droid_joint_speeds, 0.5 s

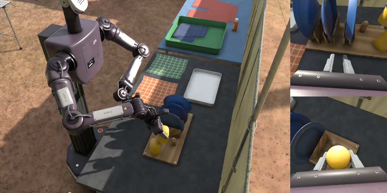R joints 63 44 -68 90 -62 -22 90, 611 -155 168, 42 25 -87, 52 -85 0, 56. L joints 48 21 -97 105 2 -92 95, 451 -10 95, 72 14 -68, 11 -99 -9, 24. Torso joints 780. Base. Camera 865 -992 1267, -28 67 -69, 93 37 -2

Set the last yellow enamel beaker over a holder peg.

[0.07, -0.41, -0.07, -0.53, 0.10, 0.00, -0.17, 0.58, 0.00, 0.00, 0.00, 0.00, 0.00, 0.00, 0.00, 0.79, 0.000, 0.000, 0.000, 0.000]
